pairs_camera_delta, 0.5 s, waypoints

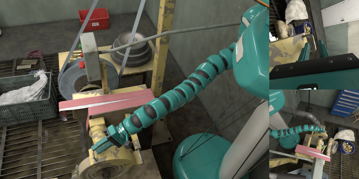R -160 255 947, -82 57 2, -39 -54 -74, 29. Camera 1755, 2 -68 -73

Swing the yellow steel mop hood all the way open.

position x=-19 y=+13 z=+2 rotation rx=+0.0 ry=+0.1 rz=-0.2
